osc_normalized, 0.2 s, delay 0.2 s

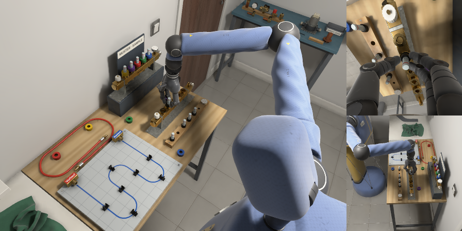R 753 -395 135, -1 0 -100, 99 -13 -1, 18, tips 0 -20 176, 15 21 178, -15 19 178. Camera 85 301 1118, 45 -49 -75, -67 -74 9

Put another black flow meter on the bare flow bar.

[-0.024, -0.020, 0.122, -0.005, -0.002, 0.064, 0.57, 0.000, 0.000, 0.000, 0.000, 0.000, 0.000, 0.000, 0.000, 0.000]
